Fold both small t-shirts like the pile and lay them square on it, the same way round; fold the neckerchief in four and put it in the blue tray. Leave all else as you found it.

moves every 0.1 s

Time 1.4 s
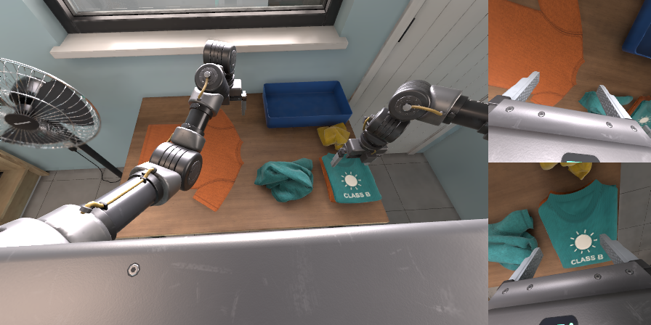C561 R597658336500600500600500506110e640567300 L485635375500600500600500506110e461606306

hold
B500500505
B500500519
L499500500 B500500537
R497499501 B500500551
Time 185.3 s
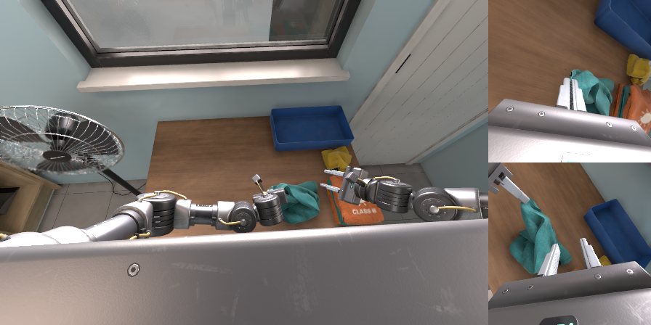C561 R574663324449567554527453584040e654574271 L528683319515582556595474514003e443629283

L498475507509510511500
L497475507509510510500
L497475507508510510500
L496475508508510510500
L496474509509510511500
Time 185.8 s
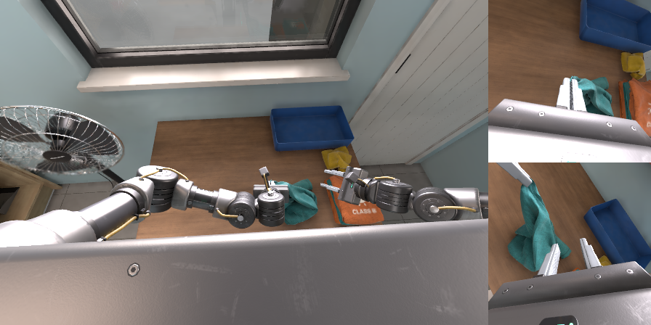C561 R574663324449567554527453584040e654574271 L526670323511574566599490494003e444619297

L496473509509510511500
L496472510509510510500
L496472510509510510500
L495471511509510510500
L494470511509509510500
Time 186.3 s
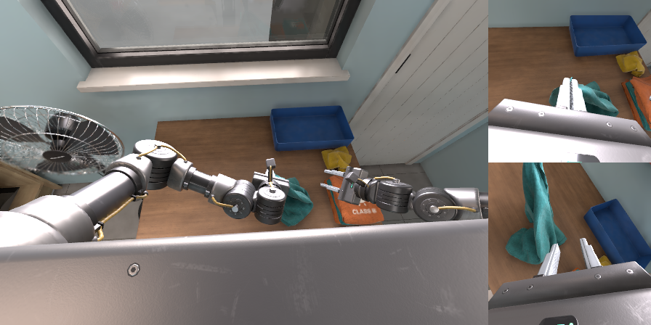C561 R574663324449567554527453584040e654574270 L524656328511565575596511476003e445607308

L493468512509509512500e496482514
L491466513508508513500e495485512
L489465515508507513500e493484512
L486464517509506513500e491482513
L484463519509506513500e488480513
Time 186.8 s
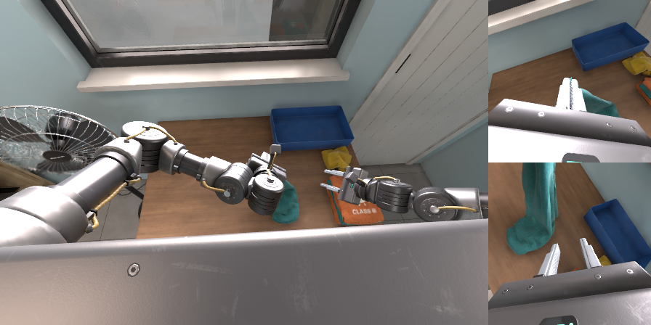C561 R574662324449567554527453584040e654573270 L518638336508556583587536467003e442598315

L483462519509507513500e485480513
L482461519509507513500e483479512
L482460518509507513500e483479511
L482460517509506513500e482478511
L483461516508506512500e483480509
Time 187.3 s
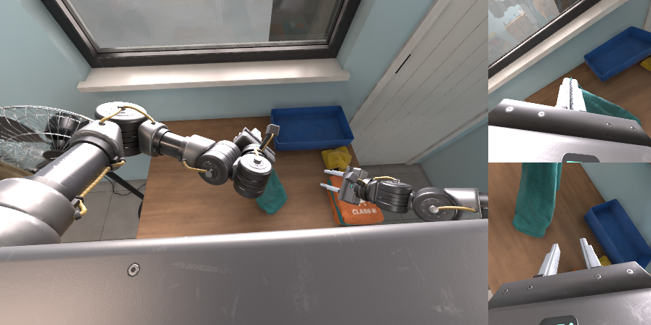C561 R574663324449567554527453584040e654574271 L509618345507545589572559464003e433588321

L483460515507505511500
L484461514506504510500
L485461513506503509500
L485461513506503508500
L485461512505502508500
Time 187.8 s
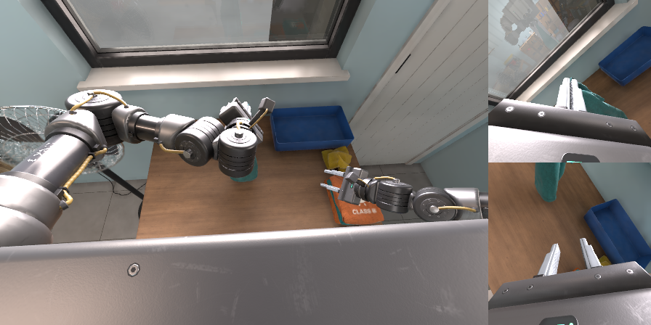C561 R574663324449567554527453584040e654574271 L502598352507537593559573466003e424581323

L485461511505502508500
L485463510505502507500e486485503
L487465509505502507500e488485503
L488468508504502506500
L490472506504502505500
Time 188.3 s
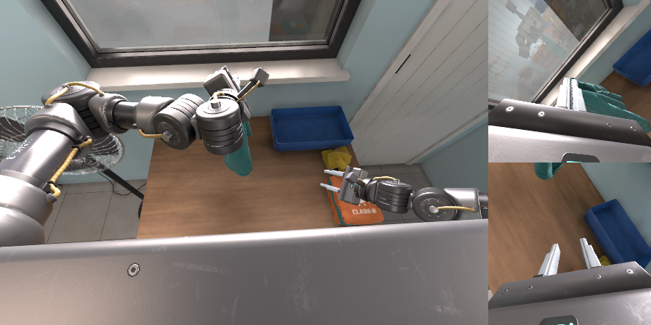C561 R574663324449567554527453584040e654574271 L495581356506532595549582469003e418577323

L491477505504501505500
L492480505503501504500
L494484504502501503500
L495487503502501502500
L497491502501500502500
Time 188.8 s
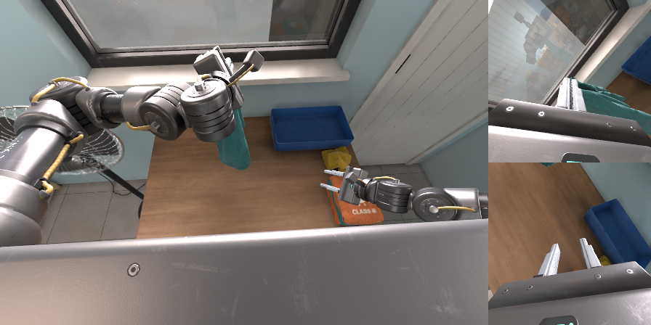C561 R574663324449567554527453584040e654574271 L491572358506528596543586472003e414574323

L498495501
L499498500501500501500
hold
hold
hold
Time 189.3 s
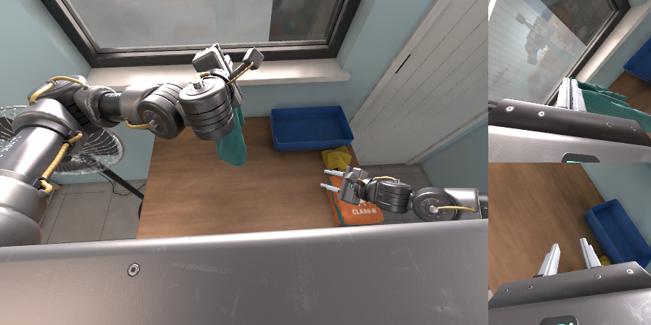C561 R574663324449567554527453584040e654574271 L491572358506527596542586473003e414574323

hold
hold
hold
hold
hold
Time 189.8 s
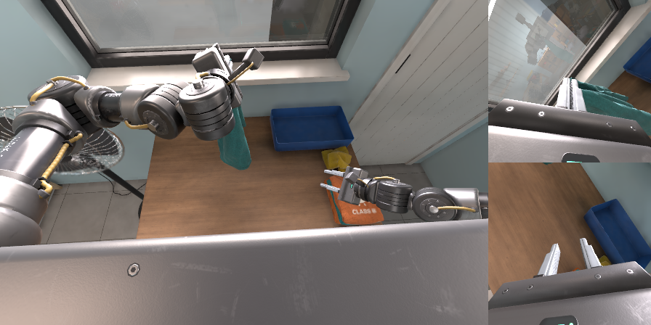C561 R574663324449567554527453584040e654574271 L491572358506527596542586473003e414574323

hold
hold
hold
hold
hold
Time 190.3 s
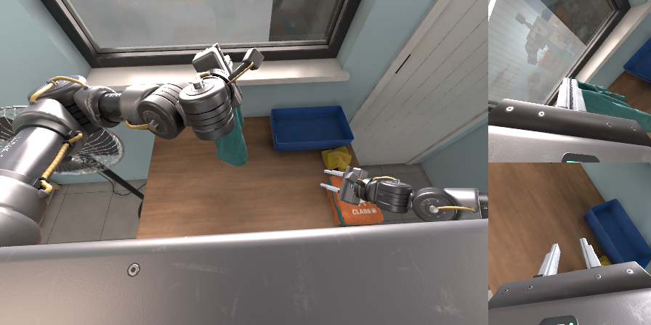C561 R574663324449567554527453584040e654574271 L491572358506527596542586473003e414574323

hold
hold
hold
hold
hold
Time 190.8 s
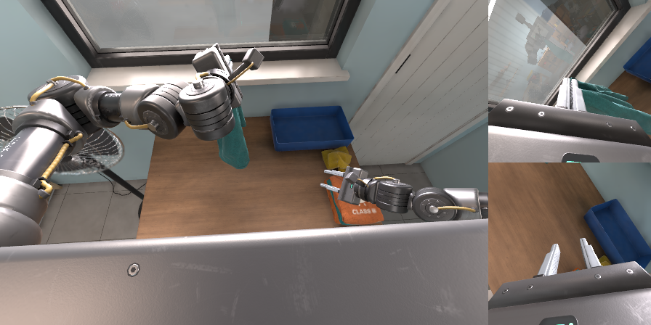C561 R574663324449567554527453584040e654574271 L491572358506527596542586473003e414574323

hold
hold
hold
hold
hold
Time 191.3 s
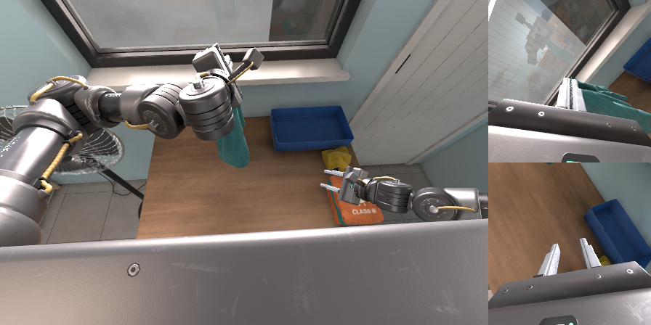C561 R574663324449567554527453584040e654574271 L491572358506527596542586473003e414574323

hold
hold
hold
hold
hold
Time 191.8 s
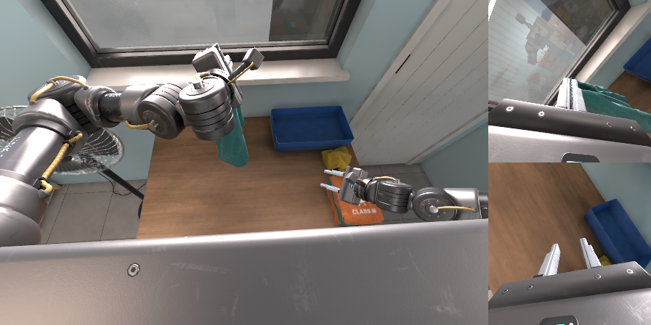C561 R574663324449567554527453584040e654574271 L491572358506527596542586473003e414574323

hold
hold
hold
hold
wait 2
R499498501501499500500
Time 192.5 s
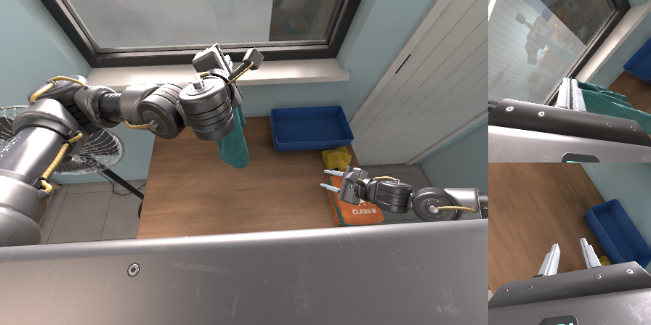C561 R574663324449567554527453584040e654574271 L491572358506527596542586473003e414574323

R498497502502498500500
R496494505504496500500
R493491507507494500500
R490488510509492500500
R488486511511491500500
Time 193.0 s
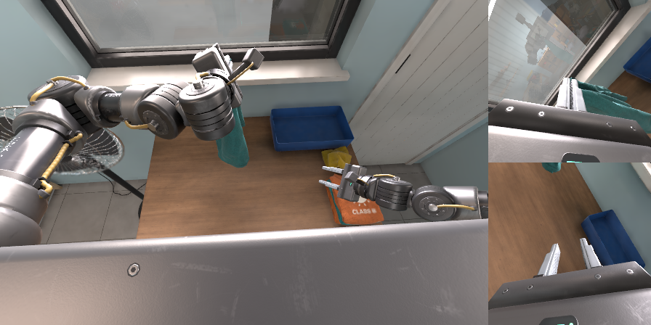C561 R571659327445562555520445581040e654574271 L491572358506527596542586473003e414574323

R487484513512489501500
R486484513512489501500
R486485514512489501500
R486485514513489500500
R486485514513488500500
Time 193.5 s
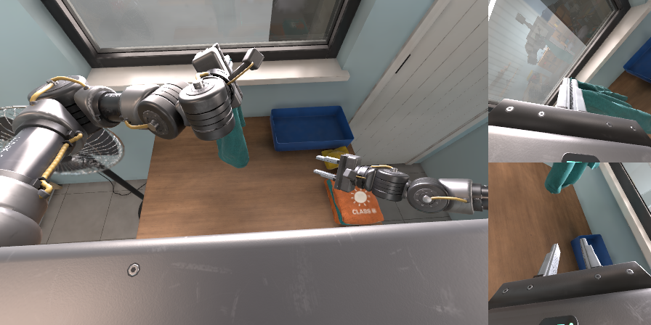C561 R565652334433550556506429570040e652575274 L491572358506527596542586473003e414574323

R485485514513488501500
R485486515513489501500
R484486515513489500500
R484486515514491500500
R484486515515493501503
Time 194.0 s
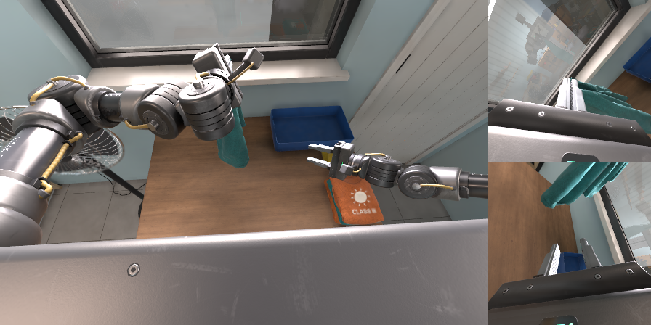C561 R557644342423537552494415552040e650577279 L491572358506527596542586473003e414574323

R484488515515494501500
R484488515515494501500
R484488515516494501500
R484488516516494501500e489509515
R483488516515494501500e488509516
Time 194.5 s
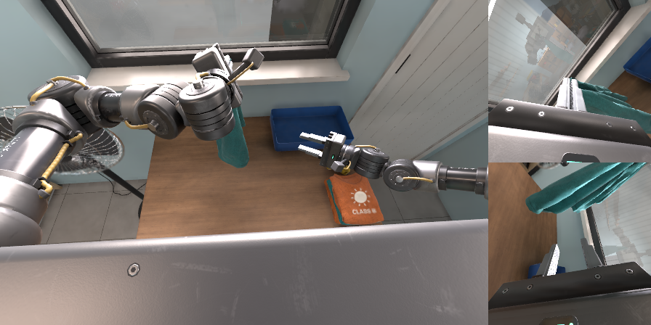C561 R549638349416521551492404526043e645582285 L491572358506527596542586473003e414574323

R483489515514494501500e488509515
R486491512513495501500e489508512 L500499500
R489493509510496501503
R493495507507498501500
R496497505504499501500
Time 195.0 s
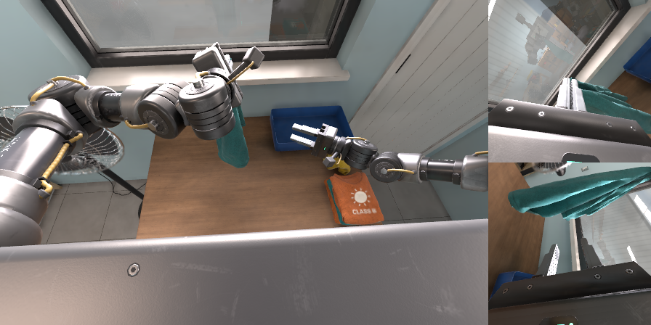C561 R542634355412510547492400506046e640585291 L491571358506527596542586473003e414574323

R497499502502499500500
hold
hold
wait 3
R501499499 L501499500500501500500
L502498502501502500500
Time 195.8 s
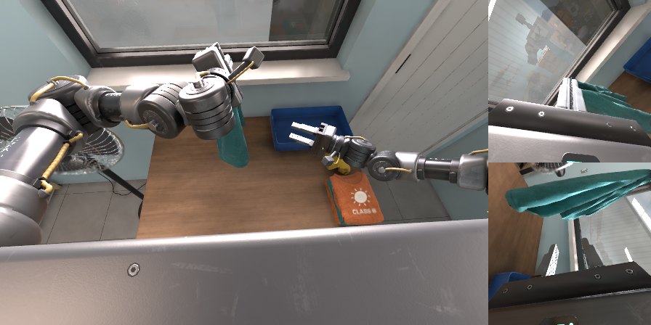C561 R542634356412509546492400504046e639586291 L491571359506527596542586472003e414574323

R501498499500499500500 L505497504502504500500
R502496499500498500500 L507495505503506500500
R503495498500497500500 L509493506504508500500
R504494498500496500500 L512492507505510500500
R504493497500496500500 L515492508505513500500
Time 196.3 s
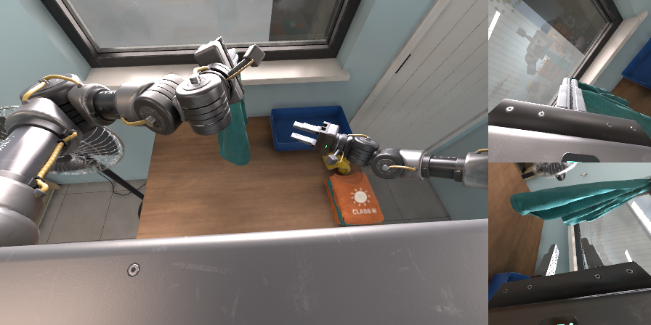C561 R543632355410509543492400504046e640583291 L495569361517522596539588473003e411573323

R505492497500496499500 L516491508505514500500
R505491497500495499500 L516491506506515500500
R506491497500495499500 L518492504506516500500
R505492497499495500500 L517493501505515501500e505555480
R505493497500496500500 L515494500504514501500e520582471
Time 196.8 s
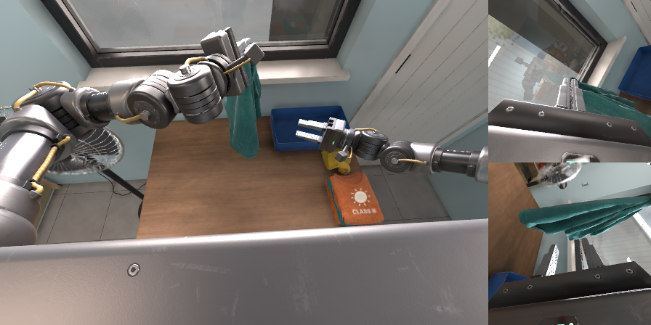C561 R546628354407510536491401503046e643579290 L504565364541515590531591471003e408581319

R505493498500496500500 L510495501503513500500e521561475
R505491497500496499500 L508493502504513501500e507522488
R505492497500495499500 L510501498502515502500e496505496
R505491497500495500500 L510501496502516502500e488492501
R505491498500495500500 L509502494501516502500
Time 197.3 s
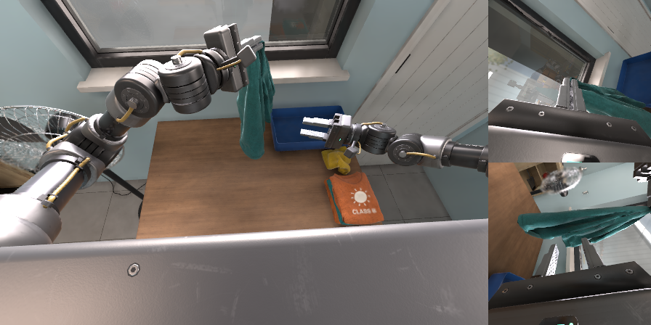C561 R548624353405511529490401503046e645575290 L509564364559511580523593470003e411596313

R505491497500495499500 L508502493501516503500
R506491497500495499500 L507502491500517503500
R506491497500495500500 L505504490500517503500
R506492497499495500500 L503505488499516502500
R505491497499495499500 L501505487498516502500
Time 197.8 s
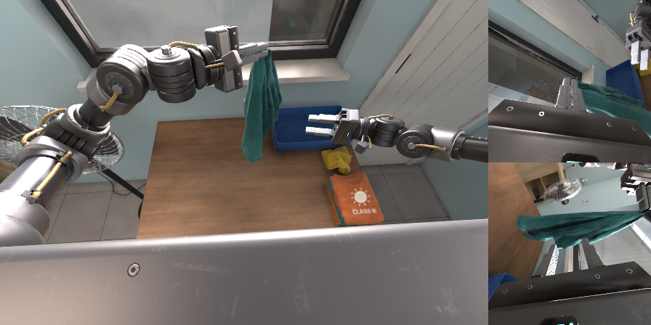C561 R551619351403511520489401502046e646571290 L513566359580514558508593465003e404590313

R505491497500495499500 L499505486498516503500
R505491497500495500500 L497506485498516503500
R506492497500495500500 L495506485497516503500
R506491497500495499500 L493506484496516503500
R505491497500495499500 L491506483496516503500
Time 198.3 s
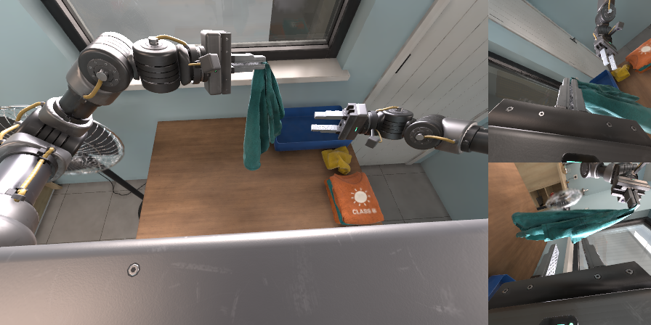C561 R554615350402513512487401502046e647567290 L512569352592521533493591460003e397585312

R505491497500495500500 L489506483495515503500
R505491497500495500500 L488505483495514503500
R505493498500495499500 L488503484495513502500
R504494498500496499500 L489503486496511502500
R503495498500497500500 L491502489497509501500
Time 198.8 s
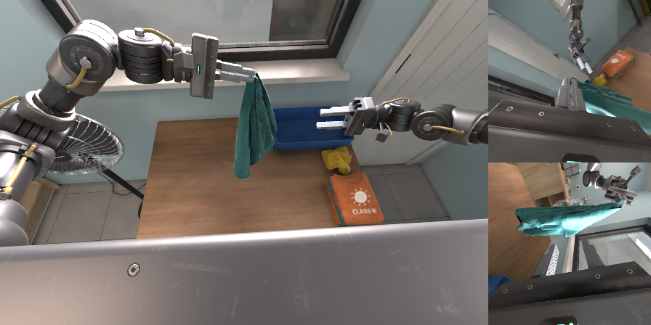C561 R557611349401514504486401501046e648564290 L506571344596526511481588456003e391581311

R502496498500498500500 L493501492497507501500
L495501494
R501499499500499500500 L497501496499502501500
R500499499
L500500500500501500500
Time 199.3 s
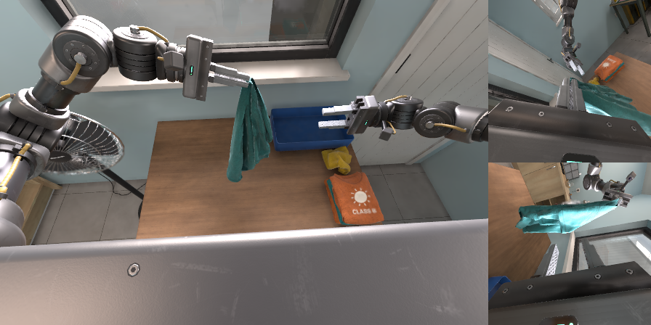C561 R557610348401514502486401500046e648564290 L504572341596528502476586455003e390580311

L500500500
hold
R500500500
hold
hold
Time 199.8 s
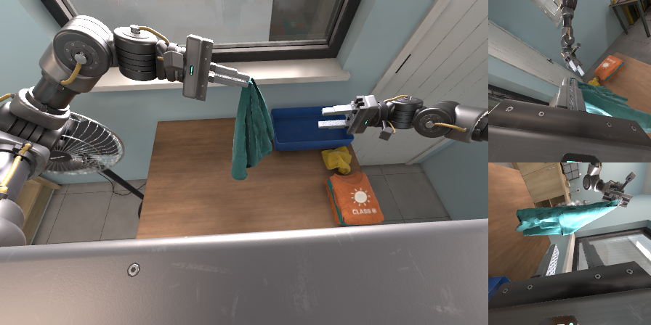C561 R557610348401514502486401500046e648564290 L504572341596528501476586455003e390580311

hold
hold
hold
hold
hold
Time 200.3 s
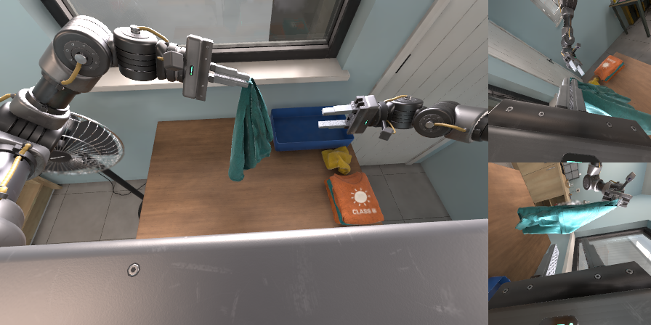C561 R557610348401514502486401500046e648564290 L504572341596528501476586455003e390580310

hold
hold
R499500500499501500500 L500499500
R499499500 L500499501500499500500
R499498500497502501500 L499499503
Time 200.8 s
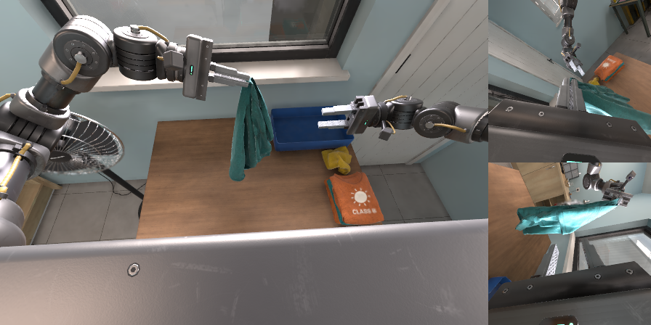C561 R557610348401514502486401501046e648564290 L504572341596528502476586455003e390580311

R498497501496504502500 L499500505500498500500
R496497501494506503500 L498500507500497500500
R495496501493507504497 L498499509500496500500
R495495502491508505500 L497499511500495500500
R494494503490509505500 L497499513500495500500
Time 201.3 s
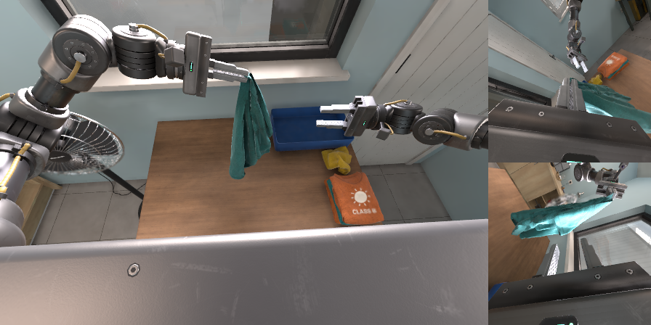C561 R555608349401509511493401513043e649566287 L503571345596528507479586454003e389580310

R493494503489509505500 L497500514500495500500
R491494503488510505500 L498499514500494500500
R491494503488510506500 L498499513500494500500
R491494503488510506500e501502497 L497499514500494500500
R491494504488510506500 L497499514500495500500
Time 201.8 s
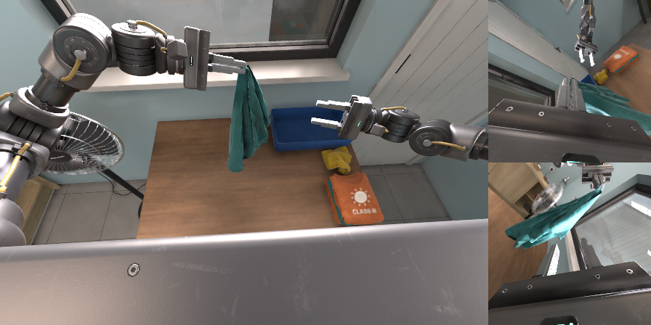C561 R552605350403504525504405532043e650568284 L502571352595528515483586452003e390580311

R490494504489510505497 L497499514500495500500
R490494504489510505500 L497499514500494500500
R490494504489510505500 L497499514500494500500
R489494504488510506500 L497499514500494500500
R489494504488510506500 L498499514500494500500
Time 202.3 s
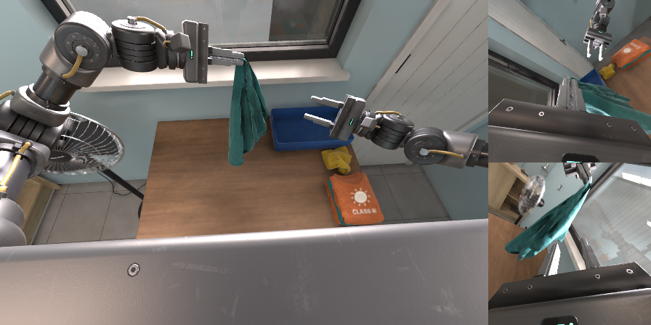C561 R546602353409502542521416550040e650570284 L500571360593528525488586450003e390580311

R489494505488510505500 L497499514500494500500
R489494506489510505500 L497499514500495500500
R488494506489510505500 L497499514500495500500
R487495506489510505500 L497499514500494500500
R487495506488510505500 L498499514500494500500
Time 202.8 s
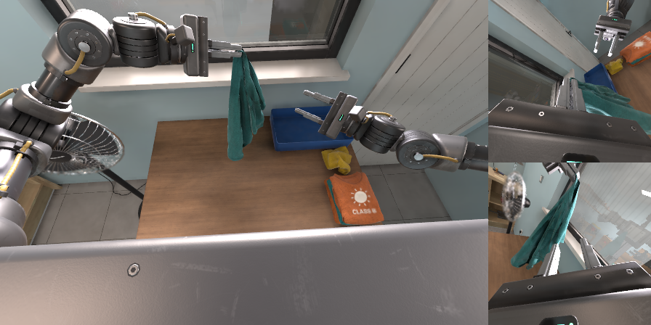C561 R540599356418504557538430560040e647573286 L499571367590528534493586449003e391579312

R487494506488510505500 L498499513500494500500
R486494506489510506500 L497499513500494500500
R485495507489510506497 L497499514500495500500
R485495507488510505500 L497499514500495500500
R485494509488510505500e485504520 L497499514500494500500
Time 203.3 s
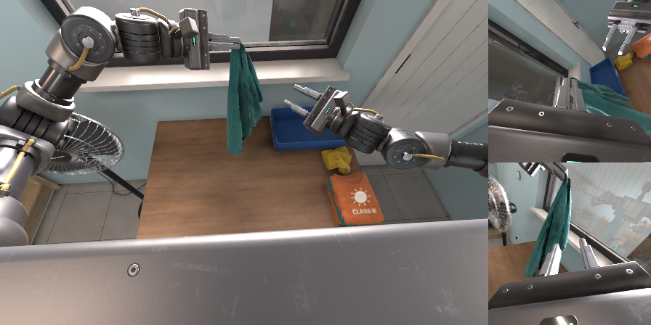C561 R534597359427509568554446565037e642577293 L497570373587528541497586449003e393579313

R484494508489510505500e483503522 L497500514500494500500
R484494508489510505500 L497500513500495500500
R486495507490509504500 L498499512500495499500
R488496507492508504500 L498499510500496499500
R490497505493506503500 L499499508500496500500
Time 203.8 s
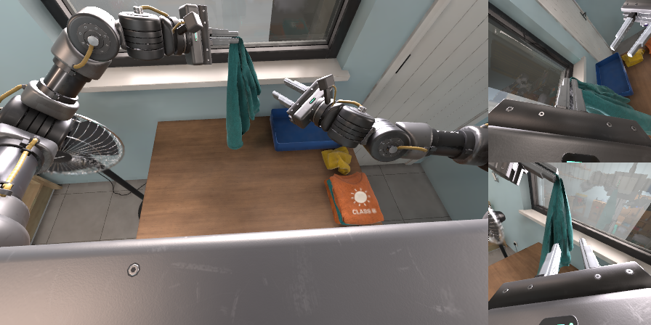C561 R526594363439518577569464563037e634579303 L496570380582528550502586449003e394579314

R492497504495504502500 L499499506501497500500
R495497502497503502500 L500499504
R497499501498502501500 L500500502500499500500
hold
R499500500499500500500
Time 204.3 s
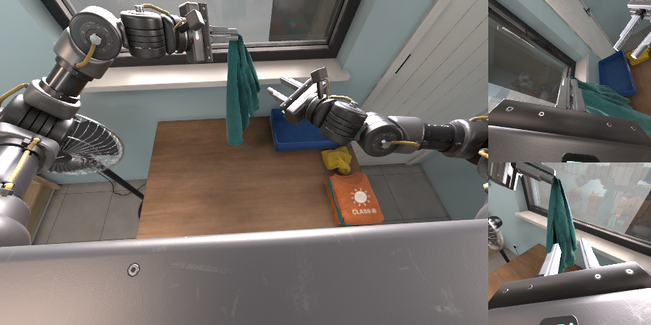C561 R523594364442521579573470561037e630578307 L496570382581528552504586449003e395579314

hold
hold
L499500500
hold
hold
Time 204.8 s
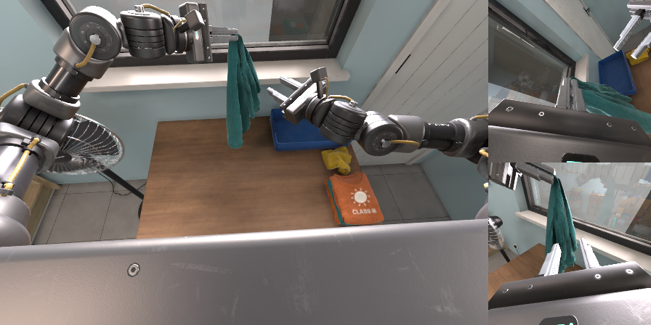C561 R523594364442521579573470562037e630578307 L496570382581528552503586449003e395579314

hold
hold
hold
hold
hold
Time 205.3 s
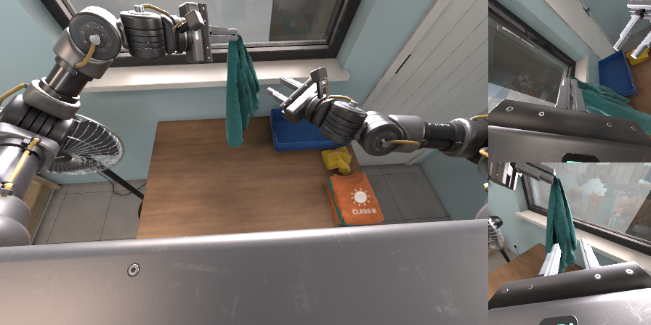C561 R523594364442521579573470562037e630578307 L496570382581528552503586449003e395579314

hold
hold
hold
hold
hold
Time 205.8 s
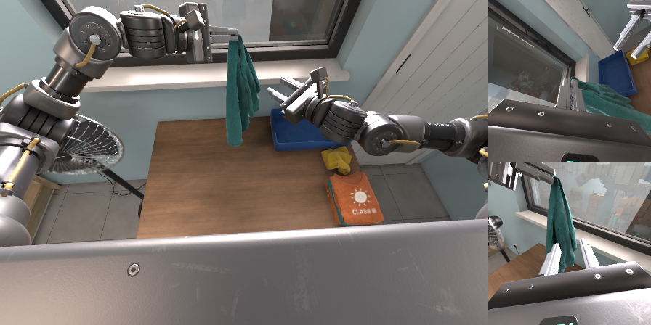C561 R523594364442521579573470562037e630578307 L496570382581528552503586449003e395579314

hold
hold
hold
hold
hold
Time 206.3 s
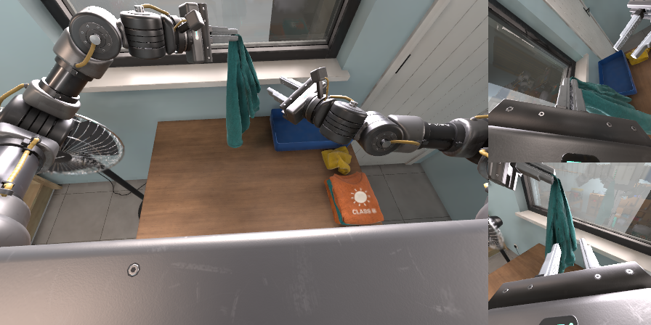C561 R523594364442521579573470562037e630578307 L496570382581528552503586449003e395579314

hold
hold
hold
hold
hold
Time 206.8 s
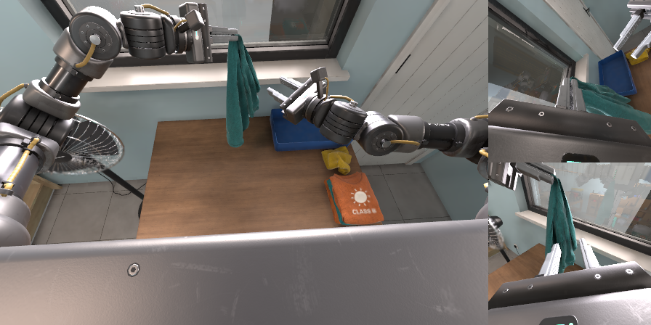C561 R523594364442521579573470562037e630578307 L496570382581528552503586449003e395579314

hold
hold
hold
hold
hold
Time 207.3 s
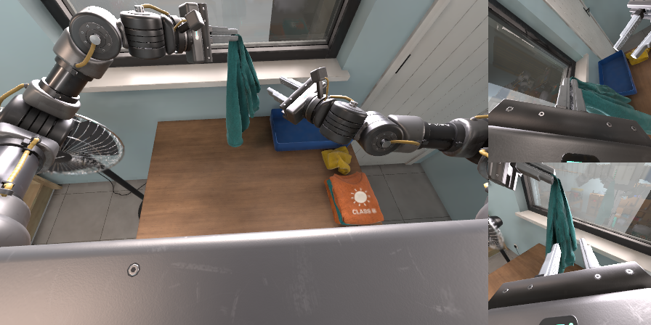C561 R523594364442521579573470562037e630578307 L496570382581528552503586449003e395579314

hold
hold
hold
R500505504501500501500
R500511508501500502497
R501519513501499502500
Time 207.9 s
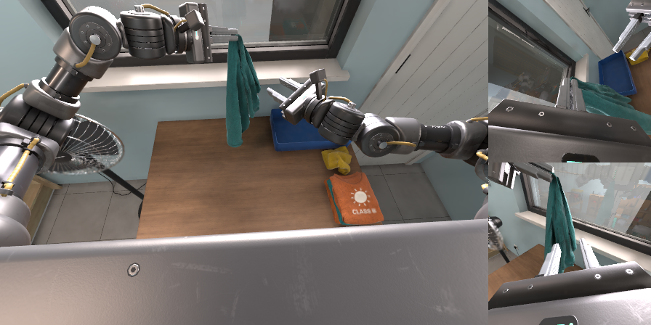C561 R523596366442520579573471561037e630580306 L496570382581528552503586449003e395579314

R501524517502499503500
R501527519502499503500
R501527520502499504497
R501527520502499504500e491513501
R501527518502500504500
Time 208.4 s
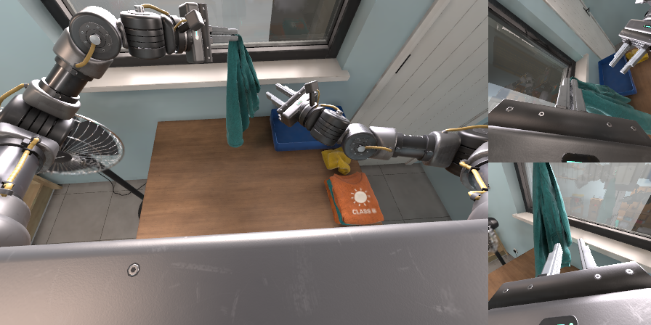C561 R523609376439514578574473562031e627588305 L496570382581528552503586449003e395579314

R501521515502500503500
R501515511
R500508506501500501500
hold
hold
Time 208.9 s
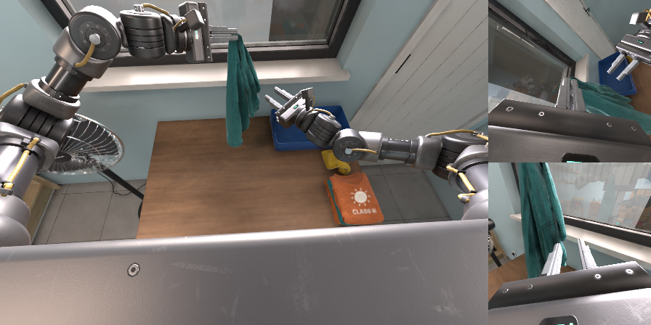C561 R523616381439510578575474561031e623592305 L496570382581528552503586449003e395579314

hold
hold
R499500501
R498500503
R495501506
R492501508
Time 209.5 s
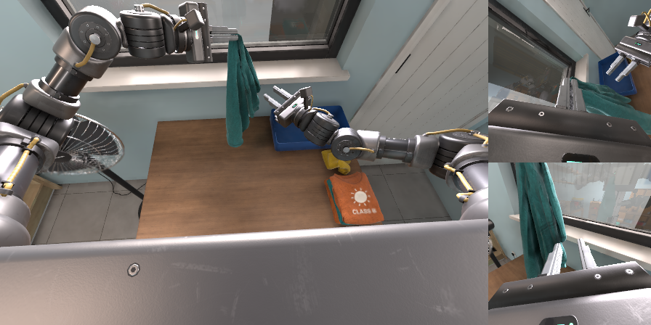C561 R522616382439510579575474561031e622592306 L496570382581528552503586449003e395579314

R489501510
R488501511
R489501512
R488500511
R488499510
